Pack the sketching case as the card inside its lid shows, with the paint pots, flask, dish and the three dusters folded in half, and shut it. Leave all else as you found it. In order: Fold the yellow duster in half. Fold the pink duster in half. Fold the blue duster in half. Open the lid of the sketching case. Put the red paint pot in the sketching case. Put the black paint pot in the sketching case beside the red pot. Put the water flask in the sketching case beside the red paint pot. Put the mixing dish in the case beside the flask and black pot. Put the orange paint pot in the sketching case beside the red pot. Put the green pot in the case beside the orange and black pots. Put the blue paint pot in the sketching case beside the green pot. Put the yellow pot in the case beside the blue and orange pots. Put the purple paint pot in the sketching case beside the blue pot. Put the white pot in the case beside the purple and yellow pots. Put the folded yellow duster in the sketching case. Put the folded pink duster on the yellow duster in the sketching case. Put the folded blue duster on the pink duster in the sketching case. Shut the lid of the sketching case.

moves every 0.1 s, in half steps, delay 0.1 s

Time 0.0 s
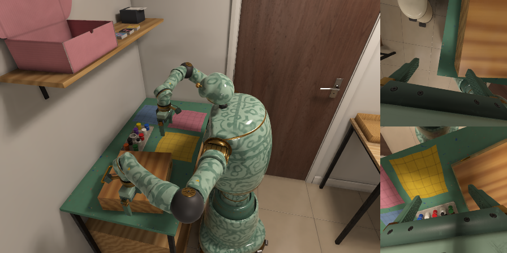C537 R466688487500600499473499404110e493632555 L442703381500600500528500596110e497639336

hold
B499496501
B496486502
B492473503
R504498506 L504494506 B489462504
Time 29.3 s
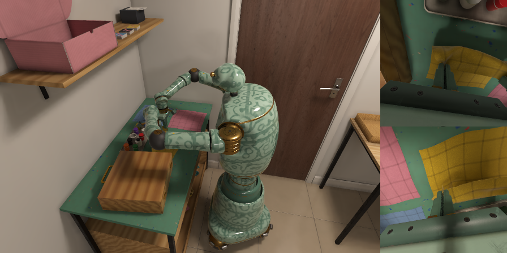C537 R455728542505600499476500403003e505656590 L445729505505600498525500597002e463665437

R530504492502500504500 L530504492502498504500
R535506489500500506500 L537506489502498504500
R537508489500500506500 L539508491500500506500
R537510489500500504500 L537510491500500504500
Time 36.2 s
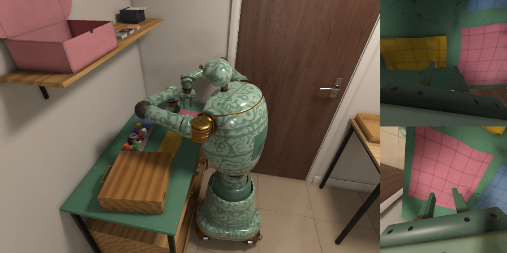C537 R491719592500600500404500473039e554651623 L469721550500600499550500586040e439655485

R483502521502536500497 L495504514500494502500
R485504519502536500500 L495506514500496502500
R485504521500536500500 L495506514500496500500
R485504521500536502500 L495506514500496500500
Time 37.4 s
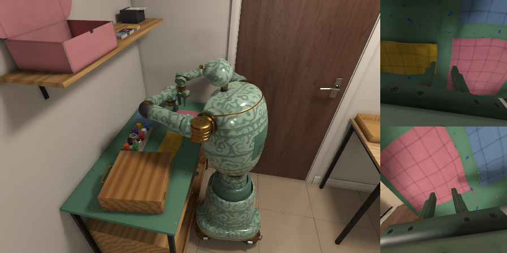C537 R481723605500600499415500553036e550657622 L465725559500600500540500592037e442659492

R489508517500536500500 L495506514500494500500
R489508515500536502500 L495506514
R489506515502536502500 L495506514502496502500
R489508515502536500500 L497506514502494502500
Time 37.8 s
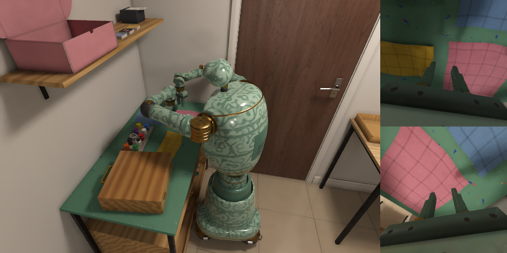C537 R478725608500600499433501574036e548659622 L463727563501600499537500593037e444660494

R489508515500536500500 L495506514500494500500
R491508515500536502500 L495506514500496500500
R491510515502536502500 L495506514500496500500
R491510513502536500500 L495506512500496500500
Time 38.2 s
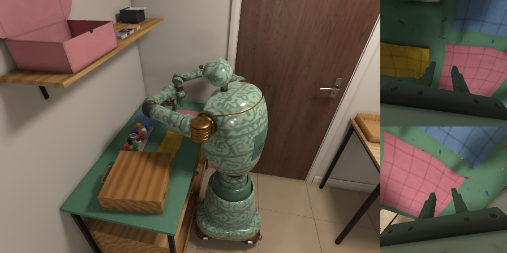C537 R475727612500600499456501590036e547661621 L462729566500600500533500594037e445662497

R491508513500536500500 L495506512500496500500
R491508513500536500500 L497506514502496500500
R491510515502536500500 L497504514502494500500
R491510515502536502500 L495504514500494502500
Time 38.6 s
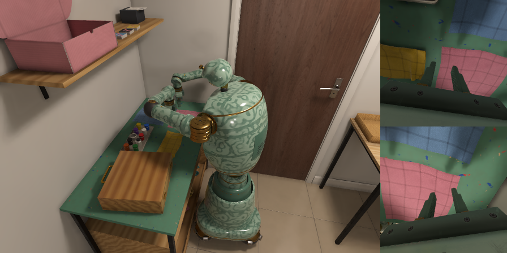C537 R473729615500600499482501598036e545663620 L461730569501600500531500595037e447663499

R491508513502536502500 L493506515500496502500
R491508513500536500500 L495506514500496500500
R491508513500534500500 L495506514500494500500
R493506511502528500500 L497504510
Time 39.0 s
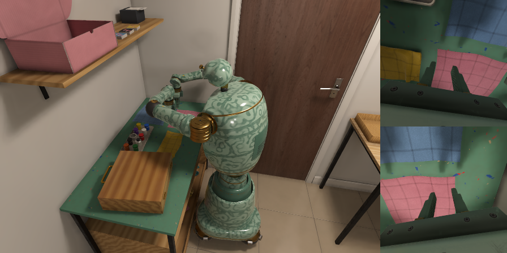C537 R471731618500600500510500600036e543665619 L460731572500600500527500596037e449664502

R497504508502518502500 L498502506
R498502502500510502500 L500500504
R500500500
hold
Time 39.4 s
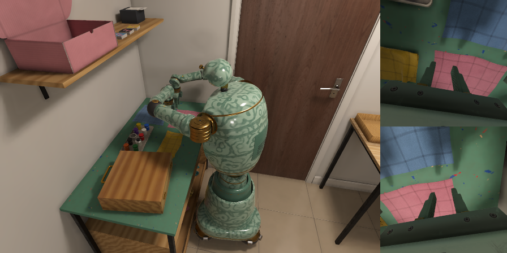C537 R470732620500600500525500597036e542667619 L459732574500600500525500597037e450665504

R502498500
hold
L500498498500498500500
R500504500 L498504498
R500512500 L496514500
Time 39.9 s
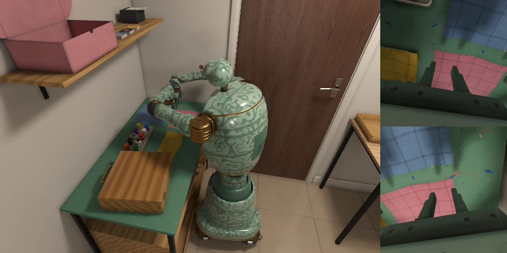C537 R470732620500600500525500597036e542667619 L459732574500600500524500597037e450665504

R498522502 L496526500500502500500
R496532504 L492534501
R496536502502500500497 L492540501502502500497
R496538502502502500500 L490542501
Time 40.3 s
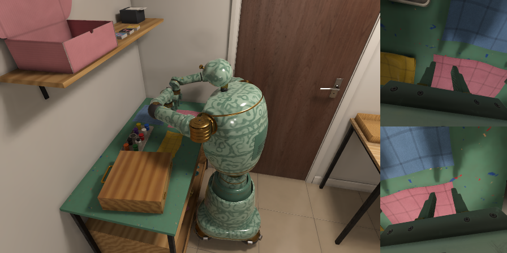C537 R469738621500600500525500597036e541669618 L457739575500600500525500597037e451669504

R498532502 L492536499
R498524502 L494526500
R500512502500500500500 L498516500
R500504500
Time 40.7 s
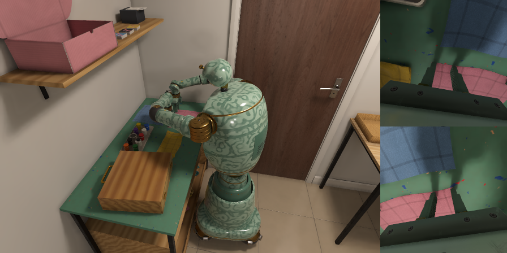C537 R468745621500600500526500597033e539674617 L456746575500600500526500597034e452674504

hold
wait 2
R502502500 L500500500
R502504500 L500504500
R500508498 L500508500
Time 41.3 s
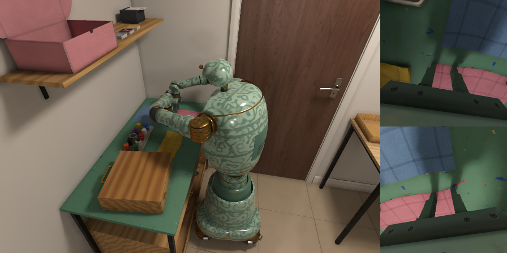C537 R468746621500600500526500597033e539674616 L456746575500600500526500597034e452675504

R500508498 L500510498
R500512500
hold
R500510500
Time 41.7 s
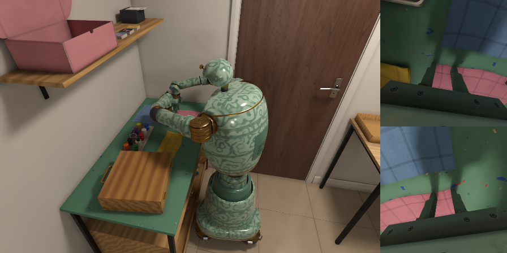C537 R468746621500600500526500597033e539675616 L456747575500600500526500597034e452675504

hold
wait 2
R500508498502500498492 L500510502500500500492
R500508494 L502510504
R497510492500500500490 L503510508500500498490
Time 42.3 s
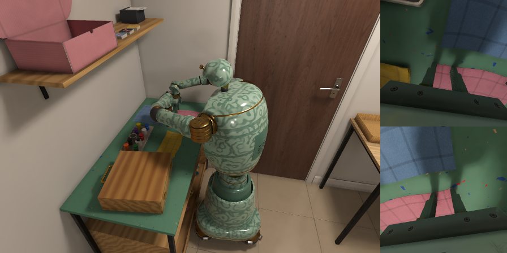C537 R468746620500600500526500597025e539675616 L456747575500600500526500597027e452675505

R498510494500500500492 L505508510500500498490
R498508494500500500490 L505508512502500500490
R498510494502500498491 L505508512502500500491
R497510492502500500494 L505510512502500500493
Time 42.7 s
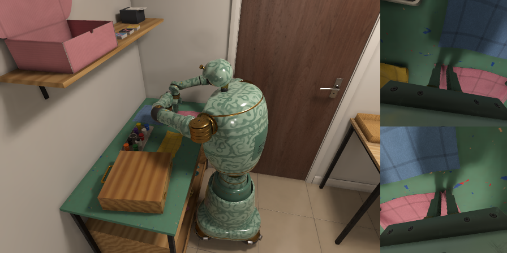C537 R468746619500600500526500597009e538675616 L456747576500600500526500597010e454675506

R497510490500500500500 L505508512502500498495
hold
L502508506
R500510494
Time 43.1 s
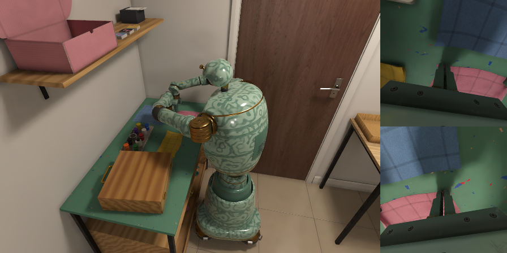C537 R468746619500600501526499597005e538674616 L456747577500600500526500597003e455676507

L502508504500500500500
hold
hold
R499498492 L502496502
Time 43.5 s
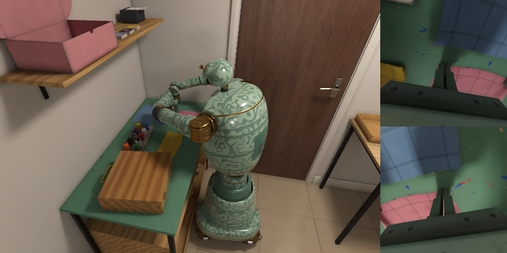C537 R468746618500600501526499597005e538674616 L456747578500600499526501597003e455676507

R501484490 L504482500502500500500
R501464492498502502495 L502464496502500502500
R503448492498502504500 L503450492502502504500
R503444492500500504500 L503444492
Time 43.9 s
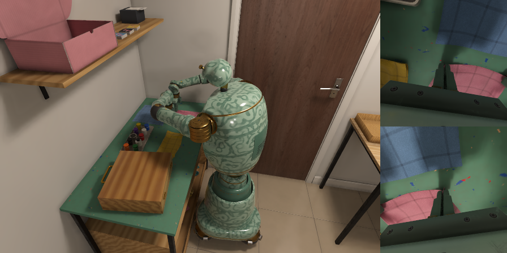C537 R468741617499600500526500596002e539672617 L457742577499600501526500597003e453673506

R501448492500500502500 L503448492500500502500
R501448492500500502500 L501448492500500502500
R501448492500500504500 L501448492500500502500
R503446492 L504446494500500502500
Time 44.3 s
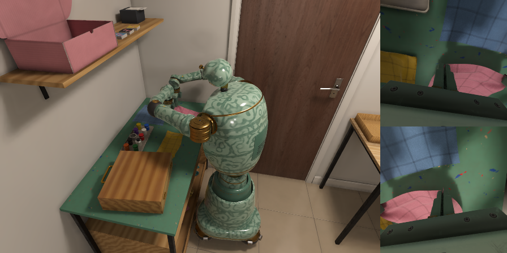C537 R468729615497600501526500597002e541666619 L457730576497600501526499596003e451665504

R502448494498500502500 L504448494500500502500
R502448494 L502448494500500502500
R502446496500500502500 L502446494500500502500
R502446496500502502500 L502448496500500502500
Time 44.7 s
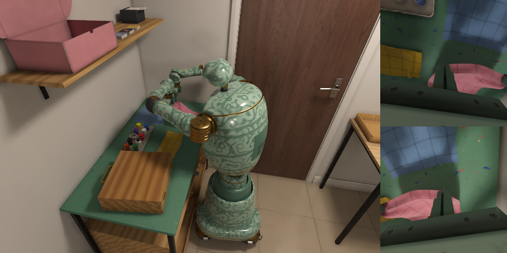C537 R468718614495600500526501597002e543660620 L458718574495600502526499596003e449658502

R500448496 L502448496500502502500
R500448498500500502500 L502446498500502502500
R502446500 L502446498500500502500
R502444500 L502446498
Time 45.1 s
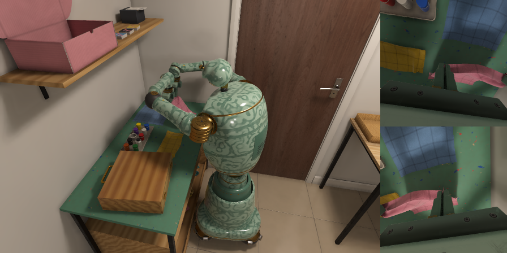C537 R468706614493600500526501596002e544654619 L458707574494600503527499596003e450651501

R500446500500500502500 L500448498500500502500
R500448500 L500448498
R500450500 L502448500500500502500
R500458500502500502500 L502458500
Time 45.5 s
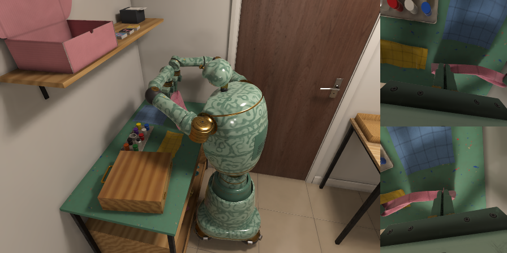C537 R469695614492600501526501596002e545648619 L458696574493600503527499596003e451644500

R500470498 L500472498
L500486498
R500496500 L500494500
R502498500
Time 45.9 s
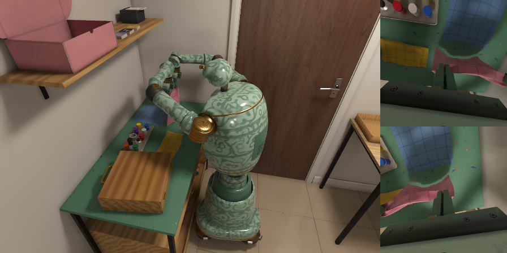C537 R468690614492600501526501596002e545644618 L458690574492600503527499596003e453640500

hold
hold
hold
hold
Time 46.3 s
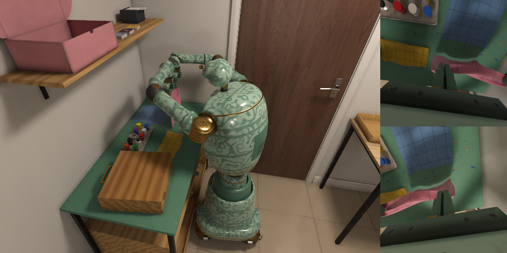C537 R469689614492600501526501596002e545644618 L458690574492600503527499596003e453640500

hold
hold
hold
hold
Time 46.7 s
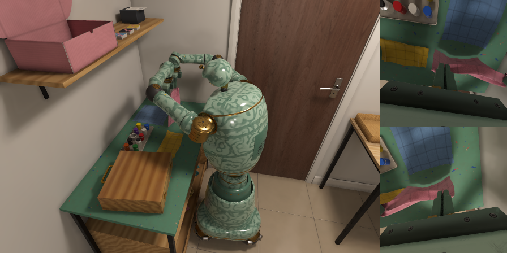C537 R469690614492600501526501596002e545644618 L458690574492600503527499596003e453640500

hold
hold
hold
hold
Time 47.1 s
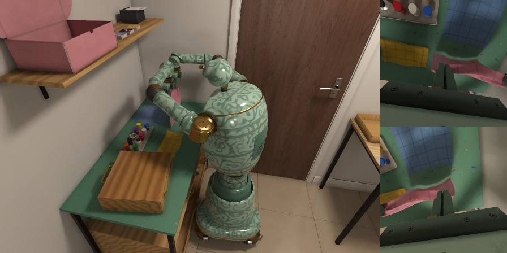C537 R469690614492600501526501596002e545644618 L458690574492600503527499596003e453640500

hold
hold
hold
hold
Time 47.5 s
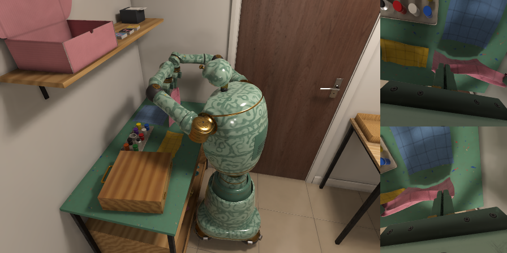C537 R469690614492600501526501596002e545644618 L458690574492600503527499596003e453640500

hold
hold
hold
hold
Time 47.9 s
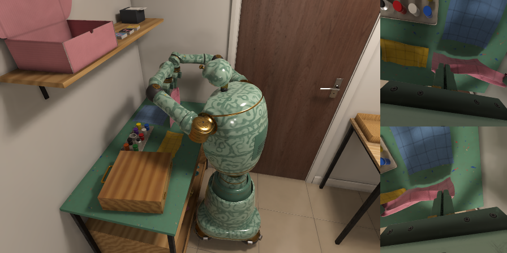C537 R469690614492600501526501596002e545644618 L458690574492600503527499596003e453640500

hold
hold
hold
hold
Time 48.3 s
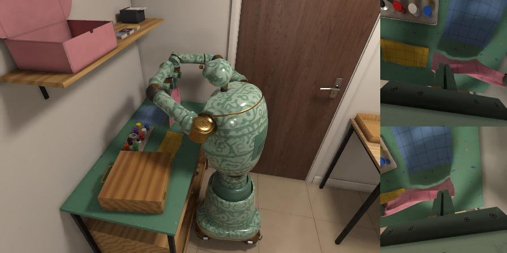C537 R469690614492600501526501596002e545644618 L458690574492600503527499596003e453640500

hold
hold
hold
hold
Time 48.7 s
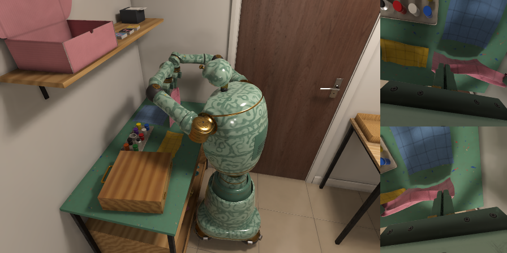C537 R469690614492600501526501596002e545644618 L458690574492600503527499596003e453640500

hold
hold
R510504497 L510504495
R522510492500500498500 L520510493
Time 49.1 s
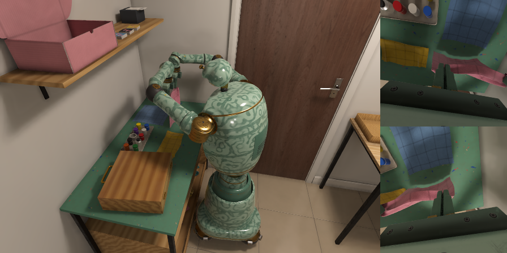C537 R469690614492600501526501597002e545644618 L458690574492600503527499596003e453640500

R531516490 L531516490500500498500
R537520489500502496500 L537522487498500496500
R541524487498502494500 L541526487498500496500
R541526487498500494500 L541526487498498494500
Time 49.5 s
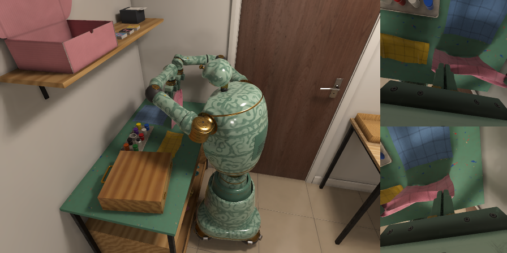C537 R476694612494600502527500596002e550646620 L465695572494600502527500596003e452640500

R539526487497500492500 L537526487497500492500
R535526487497500490500 L535526487497500490500
R535530487497500488500 L535528487497500488500
R537532489497500488500 L535532489497500488500
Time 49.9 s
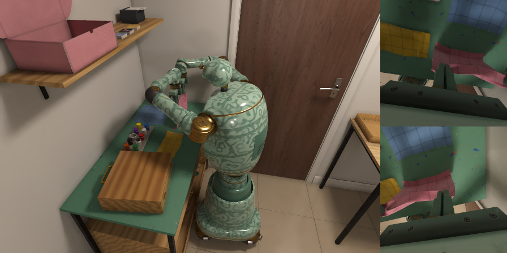C537 R484700609500600500527500596002e555648623 L473701569500600500526500597003e451643500

R537536489495500488500 L535536489497500488500
R535538487495500488500 L535538489497500488500
R531536490497500490500 L531534490497500490500
R527532490497500490500 L527532490497500492500
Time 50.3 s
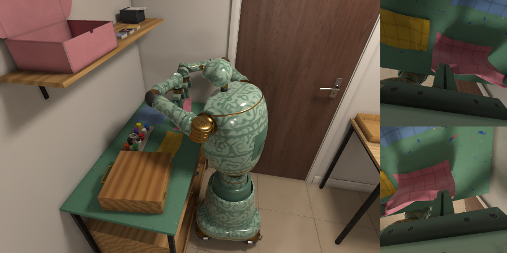C537 R491708607508600497527501596002e557651624 L480709567508600498526500597003e450648501

R526530492497500492500 L526532492497500492500
R526534492497500492500 L526534492497500492500
R526536492497500492500 L526534492499500492500
R525538490499500492500 L526536492499500492500
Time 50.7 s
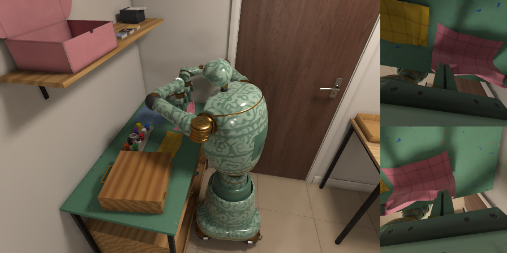C537 R497715606514599495527501596002e559655625 L486716566514599496526500596003e450653501

R527538490500500494500 L526538492497500492500
R526536492498500494500 L526538492497500492500
R526536492497500492500 L526538492499500492500
R526536492497500492500 L525536490500500494500
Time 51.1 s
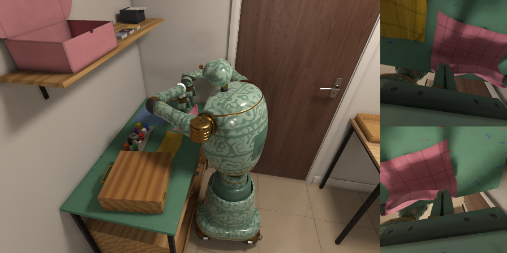C537 R502724604519598494527500596002e561659626 L491725564519598495526500596003e449659502

R520530493 L520528493498500494500
R514518495500500498500 L514518495
R508508497500500498500 L508508497500500498500
hold
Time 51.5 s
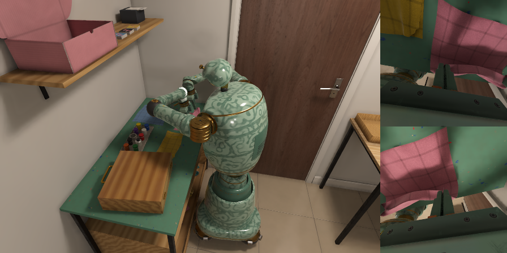C537 R506730603523597493527500596002e562662627 L495731563523597494526500596003e450664503

hold
R490500501502500504500 L490500503502500506500
R478500504503500510500 L478500508503500512500
R468500506505498518500 L469500510505500516500
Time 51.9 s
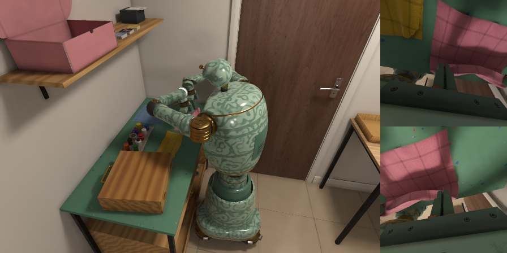C537 R504730603521598494527500596002e561662627 L493731563520598495526500596003e450664503

R461502509506498522500 L463500513505500520500
R459504511506500522500 L459502515506500522500
R459508511508500522500 L459506515506500522500
R461512511508500522500 L461510513508500522500
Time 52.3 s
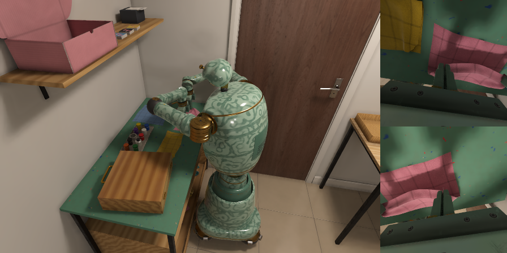C537 R496731605507600498527500596002e561664627 L485731566506600498527500596003e450661504

R461514509506500522500 L463514511508500522500
R463518509506500522500 L465518511506500522500
R465520511506500522500 L467520510506498522500
R467524510505500520500 L467522510505498518500
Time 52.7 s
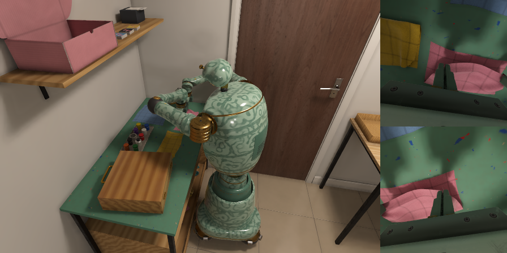C537 R487735607491600502526500596002e561667626 L477735569490600503526500596003e451661504

R470526508505498516500 L469526508505500514500
R476522506505498512500 L476522506503500510500
R484514505503500508500 L486514503503500508500
L494506500
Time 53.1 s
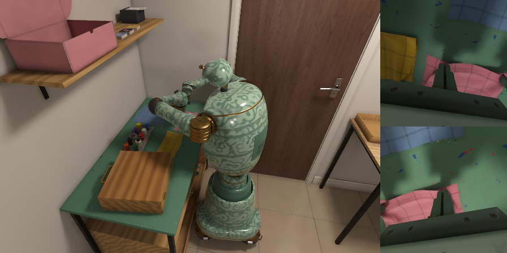C537 R481739609481598505526500597002e560672626 L470740571481598505526500597003e452663505

hold
hold
L502498500
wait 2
R500508500498500494500 L502508498498500494500
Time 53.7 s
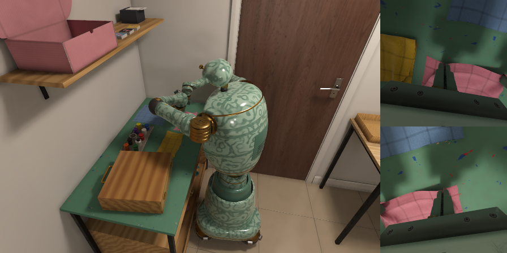C537 R481740609480598505526500597002e560673626 L470740571480598506526500597003e452663506

R502516500497500486500 L502516498495500486500
R502520500497502484500 L500520500495502484500
R502518500497502486500 L500518500497502486500
R502510500497500490500 L502512498499500490500
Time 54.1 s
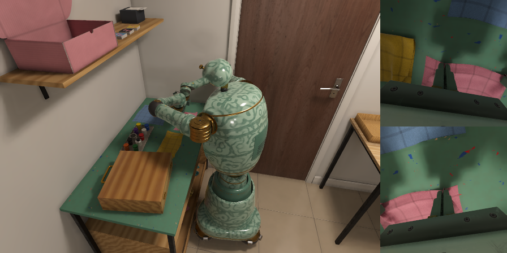C537 R481743610488599504527500596002e557673625 L470743571488599503527500596003e452667505

hold
R500502500 L500500500500500500500
hold
R500502500500500500512 L500498500500500500512
